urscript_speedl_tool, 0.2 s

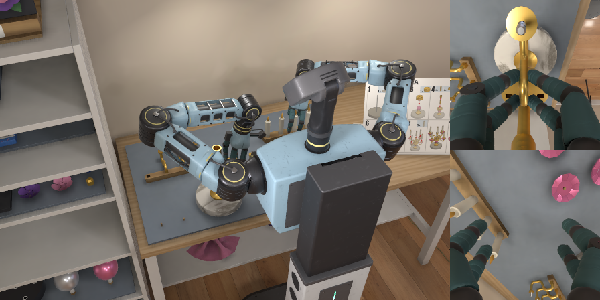R 233 1107 1351, -10 100 1, -12 0 -99, 88, tips 19 -52 131, 19 52 132, -19 51 131, -19 -52 132. L -5 1096 1133, -25 97 -6, 28 1 -96, 5, tips 18 9 131, 19 -12 131, -19 -12 131, -19 10 130. Base. Camera 1285, -2 68 73, 100 3 0

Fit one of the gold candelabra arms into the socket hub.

speedl(in_tool([0.000, 0.000, 0.000, 0.00, 0.00, 0.00]), a=5) # right
rq_move(52) # right
set_thumb([0.000, 0.000, 0.000]) # right
set_index([0.000, 0.000, 0.000]) # right
set_middle([0.000, 0.000, 0.000]) # right
set_ring([0.000, 0.000, 0.000]) # right
speedl(in_tool([0.008, -0.001, 0.023, 0.00, 0.00, 0.00]), a=5) # left
rq_move(255) # left
set_thumb([0.000, 0.000, 0.000]) # left
set_index([0.000, 0.000, 0.000]) # left
set_middle([0.000, 0.000, 0.000]) # left
set_ring([0.000, 0.000, 0.000]) # left
set_base([0.000, 0.000, 0.00])
